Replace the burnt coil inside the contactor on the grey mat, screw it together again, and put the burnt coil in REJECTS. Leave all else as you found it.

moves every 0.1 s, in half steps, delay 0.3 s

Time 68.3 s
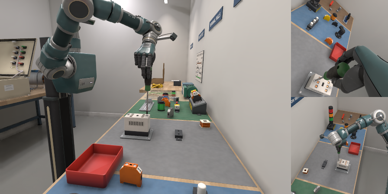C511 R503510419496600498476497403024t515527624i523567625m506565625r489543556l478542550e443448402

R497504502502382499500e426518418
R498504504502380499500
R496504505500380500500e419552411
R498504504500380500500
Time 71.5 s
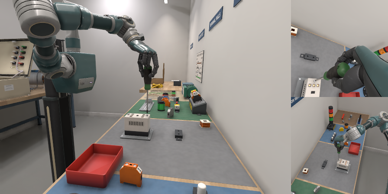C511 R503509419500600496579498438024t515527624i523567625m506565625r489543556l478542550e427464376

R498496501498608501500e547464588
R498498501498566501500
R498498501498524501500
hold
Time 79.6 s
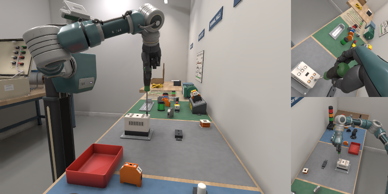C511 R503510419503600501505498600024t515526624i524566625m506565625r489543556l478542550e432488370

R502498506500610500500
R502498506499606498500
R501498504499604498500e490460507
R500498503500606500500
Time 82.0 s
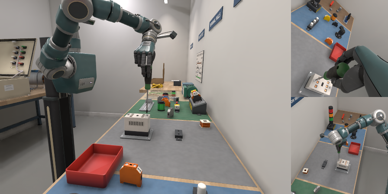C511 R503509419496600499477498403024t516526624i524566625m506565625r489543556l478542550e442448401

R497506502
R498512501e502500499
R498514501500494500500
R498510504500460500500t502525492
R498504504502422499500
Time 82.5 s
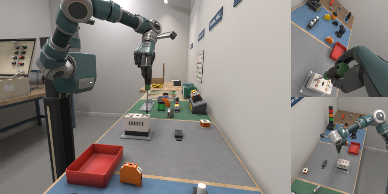C511 R503510419497600500476499403024t516526624i524566625m506565625r489543556l478542550e442448401

R497504502502402499500e446506443
R497504502500398500500
R498504504500398500500
R500502503501404502500e438534432
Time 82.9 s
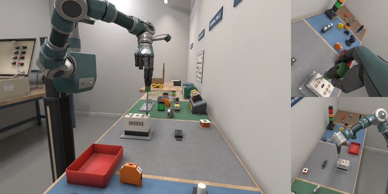C511 R503511419497600499511500401024t515526624i524566625m506565625r489543556l478542550e439448397

R498496501500434500500
R497490502500466500500
R499484506500486500500
R499482506500494500500
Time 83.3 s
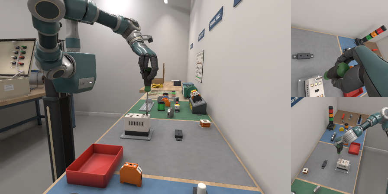C511 R503511419498600498571500429024t515526624i524566625m506565625r489543556l478542550e426452384

hold
hold
R498498501
hold
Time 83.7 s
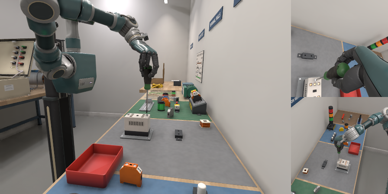C511 R503508420498600497578500437024t515526624i524566625m506565625r489543556l478542550e423454381

hold
hold
R497498502
hold
R498498501t504525492
R498498501
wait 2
R525488496500490500500
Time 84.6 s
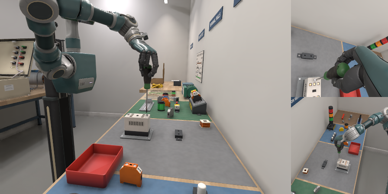C511 R503508419498600498578500437024t515526624i524566625m506565625r489543556l478542550e422453381

R553480490500478500500
R582480483500466500500e526516501
R595486480502458499500e534522502
R601492474505456496500e536534498
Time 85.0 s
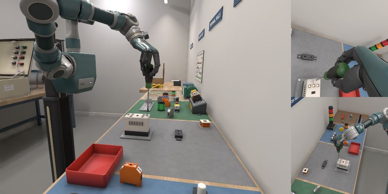C511 R506507418498600497580500440024t515526624i524566625m506565625r489543556l478542550e423454380

R598498463509456496500e536546491
R588504443522460493500e526562478
R576512425536464491500e520576470
R567526414542476489500
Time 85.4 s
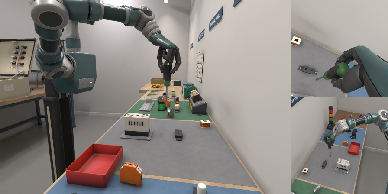C511 R526504413499600499594501466024t515526624i524566625m506565625r489543556l478542550e429458381

R564542416543486490500
R554560426542494493500
R543576435541498494500
R525588441538500494500
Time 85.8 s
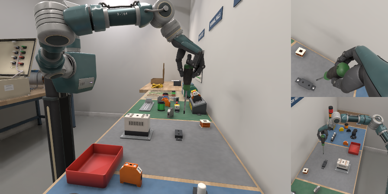C511 R542508398502597523599501487024t515526624i524566625m506565625r489543556l478542550e435472377

R510594447536500495500
R500586457532500496500
R496574468528500497500e521558511
R497558482518500497500
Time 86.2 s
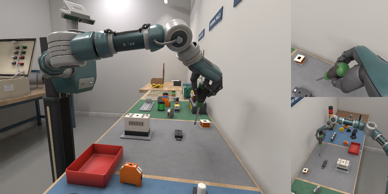C511 R550524385505587549599500490024t515526624i524566625m506565625r489543556l478542550e442490376

R497546492509502498500
R497532500
R496524501
R497512502500500500500
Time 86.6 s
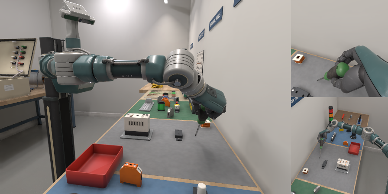C511 R550538379506577563599500490024t515526624i524566625m506565625r489543556l478542550e445502377

R496504505
hold
hold
hold
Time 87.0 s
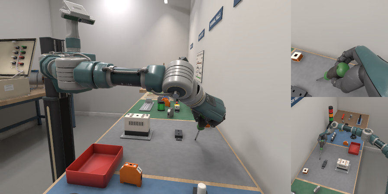C511 R550544378507576564599500489024t515526624i524566625m506565625r489543556l478542550e445506378

hold
hold
R496496505
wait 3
Rt504519494i498489497m500496499
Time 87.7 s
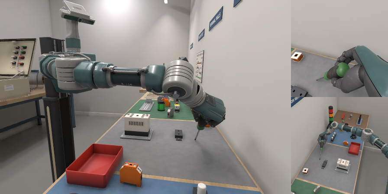C511 R550543379507576564599500489024t515526624i524566625m506565625r489543556l478542550e445506378

R497500502t503515496i498491498m500498500
R496504498496498501500t503512497i499493498m500499500
R497508492491498502500t501509498i499494499m500499500
R495514486486500501500t501507499i500494499m500499500
R494522482481500502500t500506499i499495499m500499500l500500501
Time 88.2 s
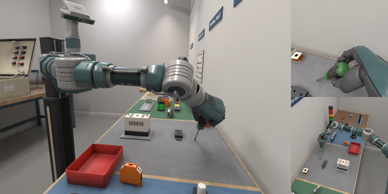C511 R550543379507577564599500489025t516526624i523567625m506566625r489543556l478542550e445506378

R493532478477500503500t500505499m500499499r500499501
R494536479474500502500i499496499r500499502l501499502
R494542482471500502500
R494544482471500502500t500505499r500499502l501499502
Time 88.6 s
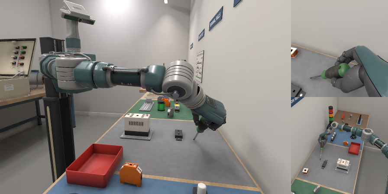C511 R549547375506582557599500490026t516526625i524568625m506567626r489543556l478542551e445506378

R495546486472500503500
R496546488472500503500r500499501e502500503
R498544494472500503500t500505499i500497499r500500501l501500501
R498540497474500502500
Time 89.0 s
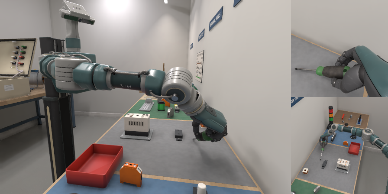C511 R549556370504591540599500490027t516525625i523568625m506567626r490542558l478541553e445506377

R496534501480500500500r500500501
R496526501486500501500
R497518502490500500500
R499512506493500500500
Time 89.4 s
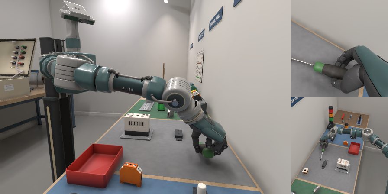C511 R549566367502597523599501490028t516524625i524567625m506568626r490542559l479541554e444506377

hold
hold
hold
Rt500504499i500498500m500498499
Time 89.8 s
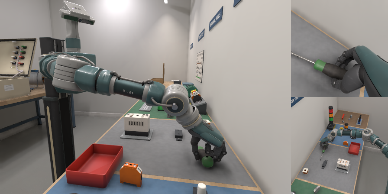C511 R548570366501599515599500490028t516524625i524567625m506569626r490542560l479541554e444507377

R497498502t500501500i500499500m500499500
R497496502t500499500i500501500m500501500
R497492502t500499500i500501500
R498470504t500498500i500502500m500502500
R500444503t500498500i500503500m500503500
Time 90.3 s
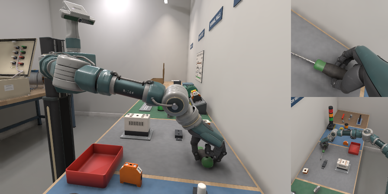C511 R548571366501599515599500489029t516523625i524567625m506569626r490542560l479541554e444507377

R500418503t500495500i500506500m500507500r500500501l500500501
R498408504t500490499i500512500m500511499r500500502l500499502e500454500
R497404502t500489499i500512500m500511499r500500503l500498503
R497408502l500499504
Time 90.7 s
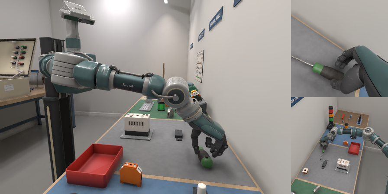C511 R548563366501599515599500489034t515521625i524570625m506572626r490542560l479541554e443504376

R497424502t500496500r500500502l501499503
R500438503r500500502
R498454504
R498462504r500499501l500500501
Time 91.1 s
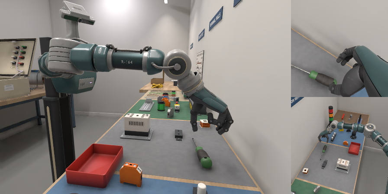C511 R548544366502599515599500489057t515511624i524582625m506583625r490542563l478539558e442495376

R497478502r500499501
hold
Rr500499501
hold
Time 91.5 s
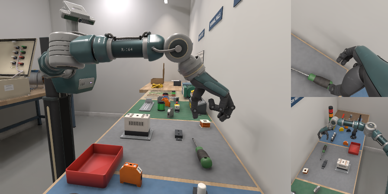C511 R548536366501599515599500489058t515510624i524583625m506584625r490541565l479539559e442491376

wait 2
Ri500502501m500499500
Rt500495501i498507501m499489497
Rt500487501i495514501m498468479
Rt500483500i494515500m499463460
R498498504t500483498i494514498m501473456
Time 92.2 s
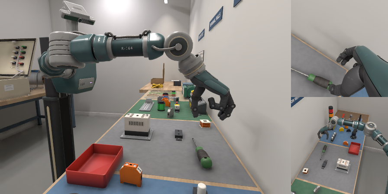C511 R548535366501599515599500489059t515510624i524584626m506583625r490540566l479539560e442490376

Ri496509498m502490473
Rm501497490
Ri499502499m500500495
Rm500500496
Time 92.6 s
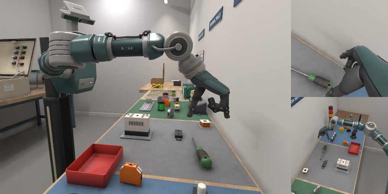C511 R548535366501599515599500489067t515491624i517602625m506544583r490540566l479539560e442490376

R488500514497492500500t500505501i499495501
R471504535497478500500t500511502i500490501
R454510555496464501500t500512501i500489500e466502475
R440514570494452499500t500511499i500493499e458504471
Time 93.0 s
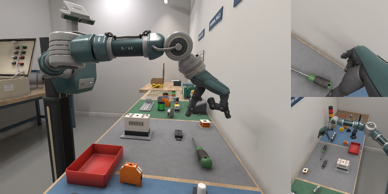C511 R548535367501599515599500490070t515488623i516603625m506544575r490540566l479539560e442490376

R433514581494446499500t500510494i500492491
R431516585494444499500t500511488i500489484
R431516585494444499500t501512484i501489483
R433516584496442498500t501510487i501491489
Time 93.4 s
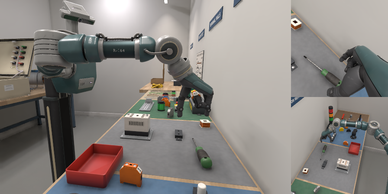C511 R539538378498599510598500517049t515502624i515590625m506543575r490540566l479539560e435490371

R432516582496442498500t501512492i501490496e475516487
R430518583498442497500t500510497i501489499e483510491
R432516582496444495500t500505499i500495500
R434516578496446495500t501506500i501496500
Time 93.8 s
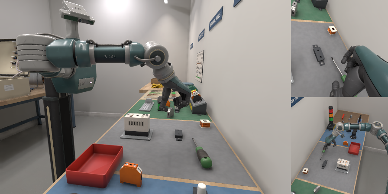C511 R525541394497600505584500555028t517516608i516576608m506543575r490540566l479539560e427493367

R442512569498452497500t500497500i500499500m500500499l500500499
R451512558499462498500t499497500i500498500m500500497r500501498l500501498
R462508546499474498500t500501500m500501500r500500501l501500500
R471506537500486500500m500500501r500500501l501500501
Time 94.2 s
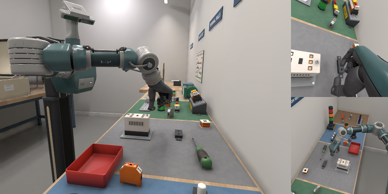C511 R511545410499600501557500582015t517525607i517568607m506543575r490540566l479539560e423495365

R481504525t501504500
R491502512t500501500i500498500
R498500504500500500500t500501499i500497499m500500498r500500497l500500498
Rt500500499i500499500m500501500r500500499l500500499
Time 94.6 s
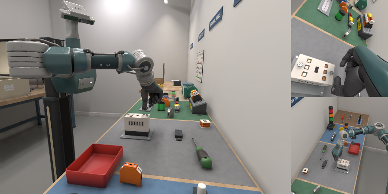C511 R504547419500600500542500591014t517525607i517567608m506544574r490540566l479539560e422497364

Rt500502500i500501500m500500501l500500501
Rm500500501r500500501l500500501
Rr500500501
hold
R500500500
hold
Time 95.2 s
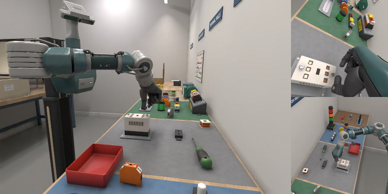C511 R504547419500600500542500591012t517528606i517566608m506543574r490540566l479539560e422497364

hold
hold
R498518504e500500500
R500536503
R500538503
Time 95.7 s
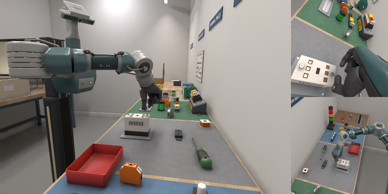C511 R504547419500600500542500591012t517528606i517566608m506544574r490540566l479539560e422497364

R500530503
R498520504
R497514502
hold
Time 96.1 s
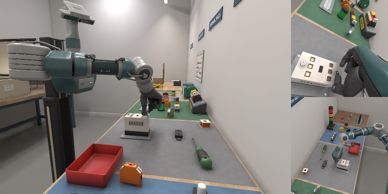C511 R504553419499600500542500591012t517528606i517566608m506544574r490540566l479539560e422499364

R498504501
Ri500500501
Rt501499500
hold
hold
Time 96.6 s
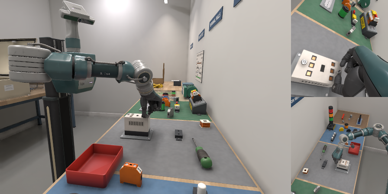C511 R504555419500600500542500591011t517528606i518566607m506544574r490540566l479539560e423500364

R496500501500498500500t500501500
R493496498t500502500i500499500m500500498r500500498l500500499
Rm500500497r500500497l501500497
Rt500502499i500498499m500500497
R498498504m500500497r500500497
Rt500500501i500501501m500500503r500500503l500500502
Rt500501500i500499500m500500502r500500502l500500502
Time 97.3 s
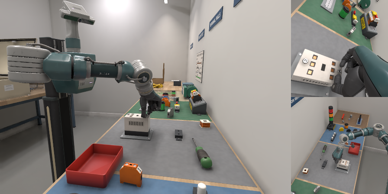C511 R503555419500600500541500591010t518529606i518565607m506544572r490540564l479539559e422500364

Rt500500501i500500501m500500504r500500503l500500503
R500496503t500501500i500499500m500500501l500500501
R500494503t500499501m500500501
Ri500499500
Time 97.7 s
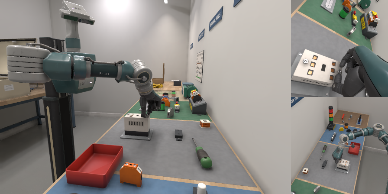C511 R503555419500600500541500591009t518530606i518565607m506543573r490540565l479539559e422500364

hold
hold
Rt500504499i500497500
Rt500505499i501495500
